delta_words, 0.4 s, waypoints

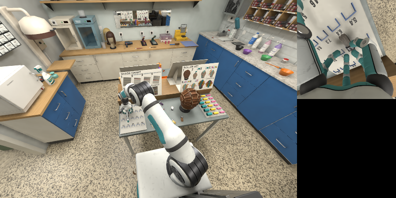R -211 858 583, 0 100 0, -18 0 98, 93, tips 0 -119 127, 25 -8 146, 13 18 147, -13 18 147, -25 -8 147. Base. Head -11 48. Camera 906, 0 75 67, 100 0 0

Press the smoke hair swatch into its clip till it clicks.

R right 4 down 17 near 1 cw 1 open 1t500500500i500500499m501500501r500500500l500500500 B500501500
